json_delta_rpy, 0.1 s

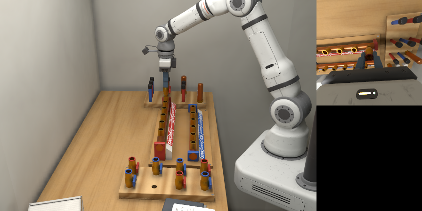R 604 -15 167, 1 0 -100, 54 -84 0, 23. Base. Camera -246 1136 749, 55 -71 -43, -80 -61 -2

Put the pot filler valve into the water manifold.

{"arm": {"position": {"x": 0.0, "y": 0.1, "z": -4.1}, "grip": 0.14}}
